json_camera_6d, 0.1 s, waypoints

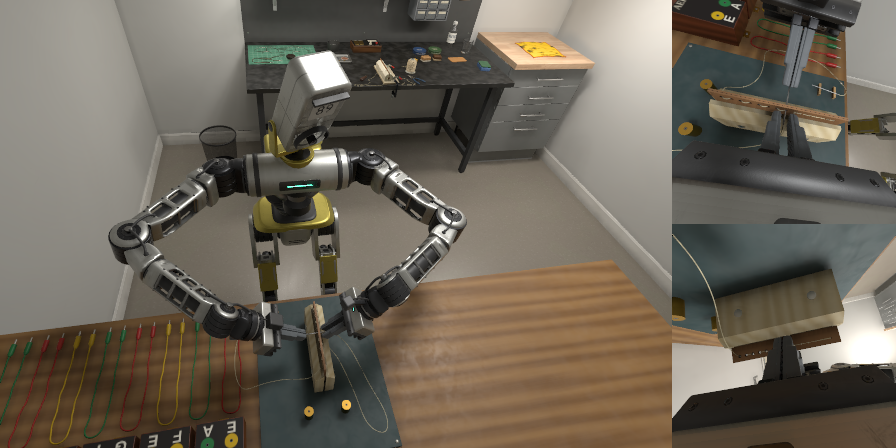R -89 274 911, 76 32 56, -19 -72 67, 1. L -22 267 922, -73 56 39, -18 -72 67, 11. Base. Camera 1808, 7 -69 -72
{"right": {"position": [-0.089, 0.274, 0.911], "rotation": [-0.619, 0.614, 0.490, -0.186, -0.721, 0.668], "gripper": 0.001}, "left": {"position": [-0.022, 0.267, 0.922], "rotation": [-0.653, -0.422, -0.628, -0.184, -0.717, 0.672], "gripper": 0.011}, "base": [0.000, 0.000, 0.000]}

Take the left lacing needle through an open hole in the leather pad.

{"right": {"position": [-0.094, 0.275, 0.910], "rotation": [-0.619, 0.613, 0.491, -0.185, -0.721, 0.668], "gripper": 0.000}, "left": {"position": [-0.022, 0.268, 0.923], "rotation": [-0.592, -0.462, -0.661, -0.184, -0.721, 0.668], "gripper": 0.011}, "base": [0.000, 0.000, 0.000]}
